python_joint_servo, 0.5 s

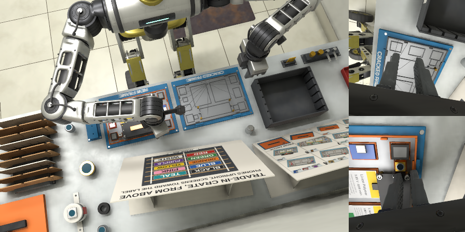R joints 82 30 -77 107 -94 101 153, 404 -84 24, 0 0 -100, 97 23 0, 13. L joints 122 70 -102 130 -69 97 -30, 310 255 111, 0 0 -100, 100 -1 0, 25. Torso joints 234. Base. Camera 668 -67 989, -29 5 -96, 25 97 -2
right.servo_j([1.427, 0.520, -1.344, 1.868, -1.646, 1.758, 2.665])
right.gripper.move(0.013)
left.servo_j([2.137, 1.215, -1.777, 2.273, -1.209, 1.697, -0.516])
left.gripper.move(0.025)
torso.move(0.234)
base.move(0.000, 0.000, 0.000)

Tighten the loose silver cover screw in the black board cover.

right.servo_j([1.442, 0.524, -1.360, 1.871, -1.638, 1.743, 1.669])
